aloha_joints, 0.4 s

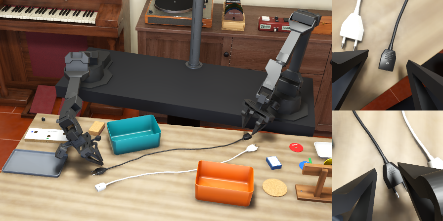R joints 16 62 36 34 75 69, 628 -197 42, 0 56 -83, 86 42 28, 29. L joints 28 -11 150 14 23 154, 286 330 50, 25 -24 -94, -66 -75 1, 52. Camera 1724 316 1137, -79 -19 -58, -25 97 2
[0.480, -0.198, 2.617, 0.252, 0.396, 2.681, 0.79, 0.274, 1.075, 0.628, 0.590, 1.308, 1.198, 0.44]

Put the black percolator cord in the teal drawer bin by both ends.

[0.497, -0.083, 2.648, 0.392, 0.241, 2.551, 0.79, 0.298, 1.115, 0.636, 0.603, 1.257, 1.157, 0.44]
